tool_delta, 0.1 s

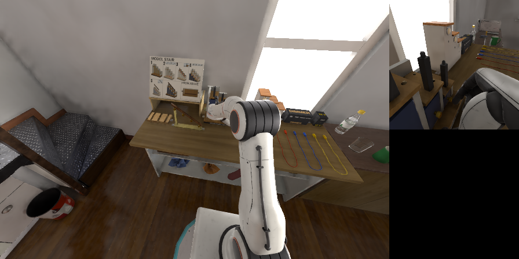R 261 660 742, 4 84 55, 100 -1 -5, 36, tips 22 27 176, 21 106 178, 9 62 105, -14 57 94, -30 56 84. Base. Camera 718, 0 71 70, 100 0 0

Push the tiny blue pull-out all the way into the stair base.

R496498495500500500496t500505500i501494500m500500500r500500500l500500500
